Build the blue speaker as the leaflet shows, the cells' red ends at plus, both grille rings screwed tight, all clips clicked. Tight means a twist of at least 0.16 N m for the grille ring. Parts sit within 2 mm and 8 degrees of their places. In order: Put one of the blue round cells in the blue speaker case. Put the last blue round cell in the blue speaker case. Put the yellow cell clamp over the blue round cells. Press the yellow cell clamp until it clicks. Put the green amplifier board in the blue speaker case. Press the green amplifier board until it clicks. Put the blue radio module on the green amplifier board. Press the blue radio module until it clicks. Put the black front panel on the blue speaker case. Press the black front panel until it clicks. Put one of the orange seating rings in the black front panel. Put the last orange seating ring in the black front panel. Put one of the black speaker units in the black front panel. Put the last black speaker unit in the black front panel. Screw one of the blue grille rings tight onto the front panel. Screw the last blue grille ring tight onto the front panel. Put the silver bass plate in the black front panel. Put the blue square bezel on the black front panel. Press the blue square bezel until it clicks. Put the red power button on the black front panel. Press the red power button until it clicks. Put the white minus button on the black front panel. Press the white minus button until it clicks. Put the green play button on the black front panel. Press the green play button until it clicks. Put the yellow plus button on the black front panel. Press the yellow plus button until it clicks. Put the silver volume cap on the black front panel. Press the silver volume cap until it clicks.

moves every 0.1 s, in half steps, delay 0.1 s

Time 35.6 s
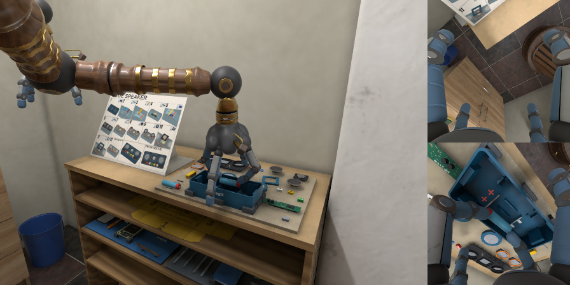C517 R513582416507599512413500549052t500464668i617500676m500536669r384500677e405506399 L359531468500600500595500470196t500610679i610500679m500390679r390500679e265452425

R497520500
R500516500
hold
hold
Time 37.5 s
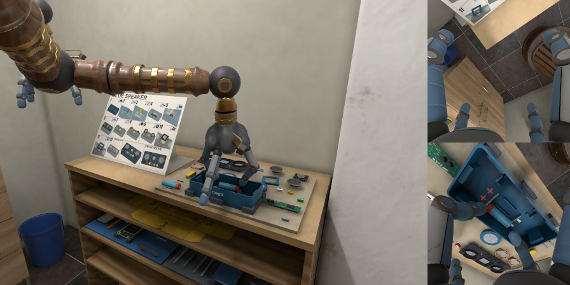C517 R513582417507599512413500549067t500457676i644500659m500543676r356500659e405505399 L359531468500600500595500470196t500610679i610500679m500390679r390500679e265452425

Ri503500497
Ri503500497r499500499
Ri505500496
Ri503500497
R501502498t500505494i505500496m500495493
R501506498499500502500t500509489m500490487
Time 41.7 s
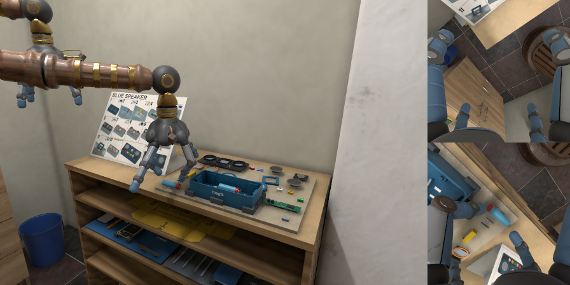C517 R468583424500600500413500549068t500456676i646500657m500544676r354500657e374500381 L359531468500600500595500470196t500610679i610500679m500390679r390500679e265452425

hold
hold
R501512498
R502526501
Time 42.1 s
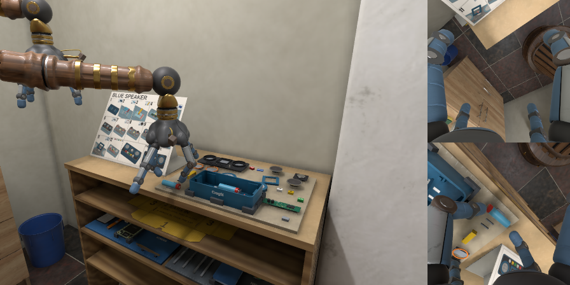C517 R468583424500600500413500549068t500456676i646500657m500544676r354500657e374500381 L359531468500600500595500470196t500610679i610500679m500390679r390500679e265452425

R497526503
R495516503
R493512502
R493512502
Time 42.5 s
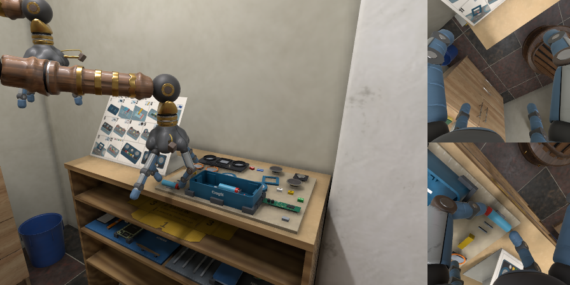C517 R467589425500600500413500549068t500456676i646500657m500544676r354500657e375502380 L359531468500600500595500470196t500610679i610500679m500390679r390500679e265452425

R496508499
hold
hold
Rt500503496m500497496
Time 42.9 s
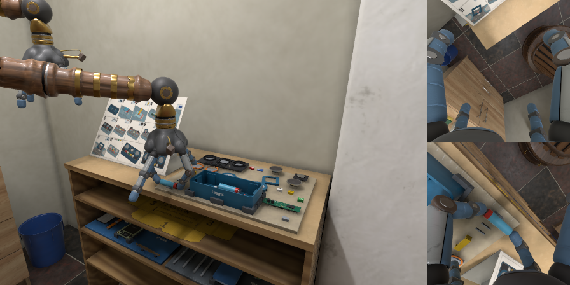C517 R466590425500600500413500549068t500456676i646500657m500544676r354500657e374503380 L359531468500600500595500470196t500610679i610500679m500390679r390500679e265452425

Rt500506493m500495493
hold
Rt500504497m500499500
Rt500502501i497500502m500496501r502500502
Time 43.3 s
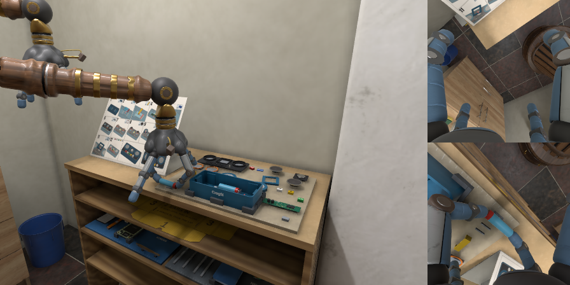C517 R466590425500600500413500549062t500460670i646500657m500542671r354500657e374503380 L359531468500600500595500470196t500610679i610500679m500390679r390500679e265452425

Rt500504500i493500506m500491499r507500506
R501496498t500505499i492500506m500488496r508500506
R501486498i492500506r508500506
R505468497t500507497i492500506m500490495r508500506
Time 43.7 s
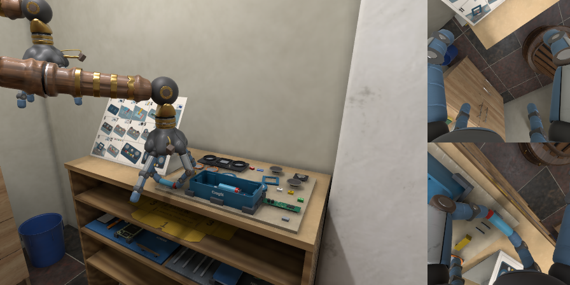C517 R466589426500600500413500549060t500460672i638500664m500540673r362500664e374502380 L359531468500600500595500470196t500610679i610500679m500390679r390500679e265452425

R519446492i492500505r508500505e507482514
R540432486i492500505r508500505
R570442478i492500505m500491496r508500505
R597464471i492500505r508500505
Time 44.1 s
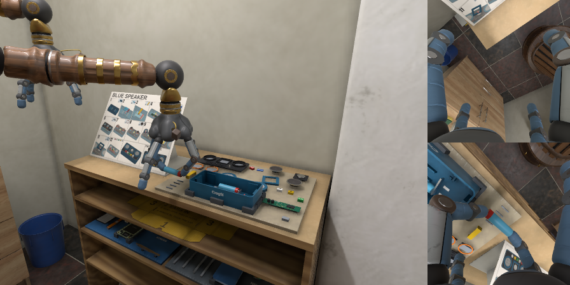C517 R475576423500600500413500549059t500460671i629500670m500539672r371500670e378497386 L359531468500600500595500470196t500610679i610500679m500390679r390500679e265452425

R610490467i492500505r508500505e582514555
R612508465i491500504r509500504e587526548
R609522463i492500504r508500504e589528543
R602528465501500498500e586530534
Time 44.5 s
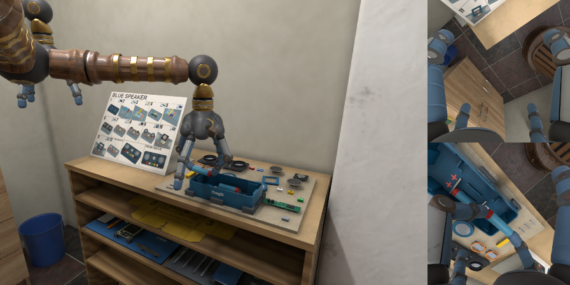C517 R499577416499600500412499548059t500461671i618500676m500539672r382500675e398501397 L359531468500600500595500470196t500610679i610500679m500390679r390500679e265452425

R574530473
R544530482
R519518492
R505504497
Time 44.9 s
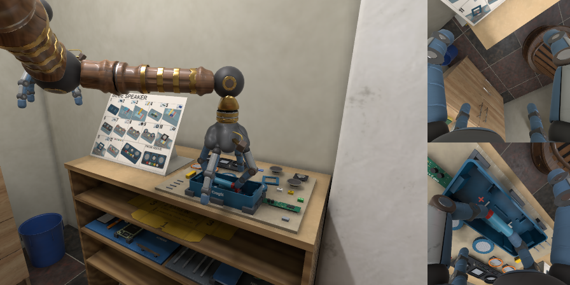C517 R511584412499600500413499548059t500461671i616500677m500539672r384500677e408506400 L359531468500600500595500470196t500610679i610500679m500390679r390500679e264452425

hold
R500500497
R501502498
R501510498498498499500
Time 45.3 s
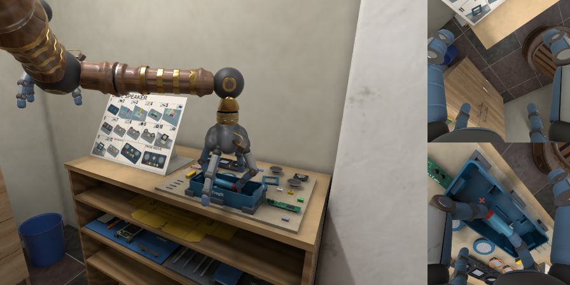C517 R511584412500600500413500549059t500461671i616500677m500539672r384500677e408506400 L359531468500600500595500470196t500610679i610500679m500390679r390500679e264452425

R500518500498496499500
R498518499
R500514497501498498500
R501508498
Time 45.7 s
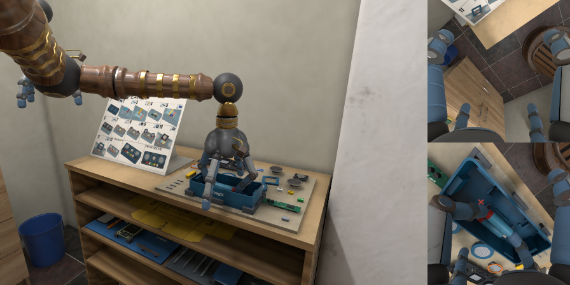C517 R510588412501600500411501546059t500460671i616500677m500539671r384500677e407508399 L359531468500600500595500470196t500610679i610500679m500390679r390500679e265452425

hold
hold
hold
Rt500504498m500496499
R501498496t500501500m500500501
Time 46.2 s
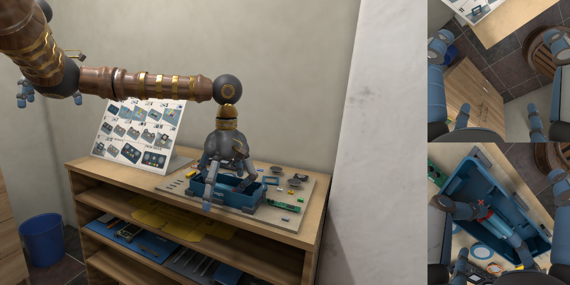C517 R511588413501600500411501546059t500460672i616500677m501539671r384500677e407508399 L359531468500600500595500470196t500610679i610500679m500390679r390500679e265452425

R501496496t500499502m500501502
R501496498t500498503m500501503
R501488498t500498503m500502503
R501480498t500498503m500502503
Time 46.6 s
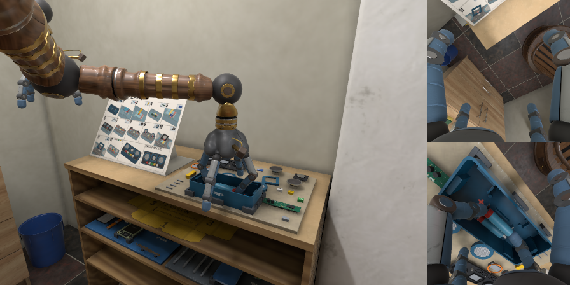C517 R510586412501600500411501546064t500458675i616500677m501541674r384500677e407507399 L359531468500600500595500470196t500610679i610500679m500390679r390500679e265452425

R501478496i511500494r489500494
R501480496i517500491r481500489
R501488498i517500490m499501500r480500488
Ri516500489r482500488
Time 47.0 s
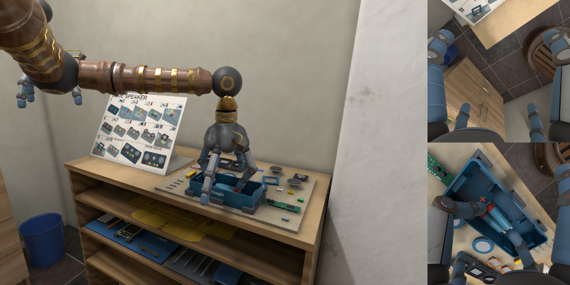C517 R510583412501600500411501546067t500456677i628500671m501543676r371500670e407506400 L359531468500600500595500470196t500610679i610500679m500390679r390500679e265452425

Ri514500489r489500492
R503498497r492500493
Ri507500495r495500496
hold
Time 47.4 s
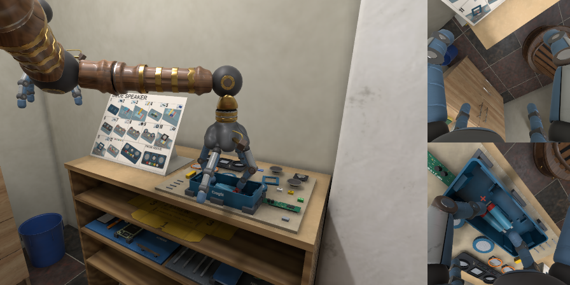C517 R511582412501600500411501546068t500456677i644500659m500544676r356500659e407505400 L359531468500600500595500470196t500610679i610500679m500390679r390500679e265452425

R500502497t500505493m500494492
R501506496t500509489m500489487
R503508497500502503500t500511489m500494494
R503510497t500508497i498500501m500492497r502500501
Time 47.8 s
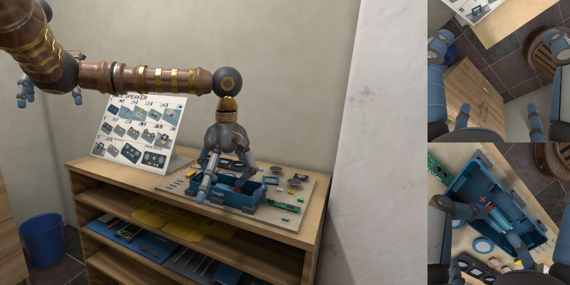C517 R511584412501600500412501547050t500465667i646500658m500535666r354500658e408506400 L359531468500600500595500470196t500610679i610500679m500390679r390500679e265452425

R503510497t500497502i500500499m500499498r500500499
R500508497t500498498i501500499m500498496r499500499e501512496
R500508497500502500500t500499496m500500497
R501510496t500503496
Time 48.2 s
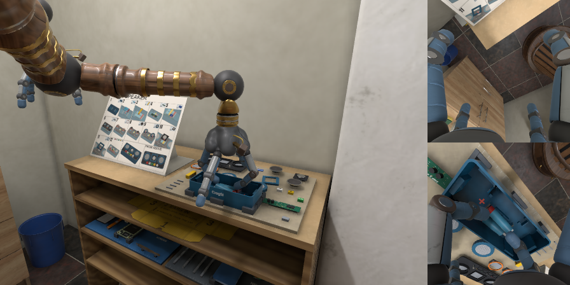C517 R511586412500600499412500548047t500466664i646500657m500532663r354500657e408507399 L359531468500600500595500470196t500610679i610500679m500390679r390500679e265452425

R503512497502502501500t500504499i498500502m500492495r502500502
R503518497t500510497i493500506m500483491r507500506
R501524498t500514493i493500506m500477485r507500506
R501524498t500497501i502500498m500507504r498500498
